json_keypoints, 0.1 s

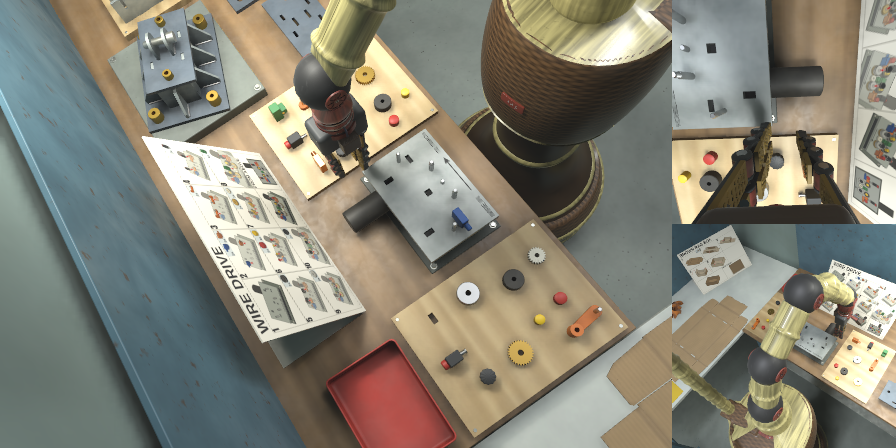R 572 -102 92, 0 1 -100, 99 -16 0, 32. Camera 776 287 1007, -11 -33 -94, -72 68 -15
{"arm": {"points": [571.7, -103.1, 212.1, 545.9, -97.4, 92.2, 597.2, -106.0, 92.0]}}

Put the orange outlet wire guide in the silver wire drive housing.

{"arm": {"points": [589.7, -153.1, 199.5, 563.8, -148.8, 79.6, 615.0, -157.8, 79.5]}}
